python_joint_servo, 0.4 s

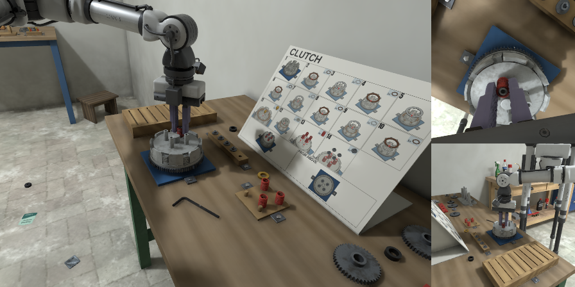R joints -30 99 94 121 -96 -82 -92, 604 -205 88, 0 1 -100, 5 -100 -1, 17. Torso joints 622. Base. Camera 71 -459 392, 83 25 -51, 31 -95 5
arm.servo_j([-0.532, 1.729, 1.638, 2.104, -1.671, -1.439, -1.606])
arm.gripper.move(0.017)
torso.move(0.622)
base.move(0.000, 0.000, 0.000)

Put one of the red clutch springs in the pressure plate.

arm.servo_j([-0.531, 1.735, 1.647, 2.105, -1.671, -1.427, -1.606])
arm.gripper.move(0.027)
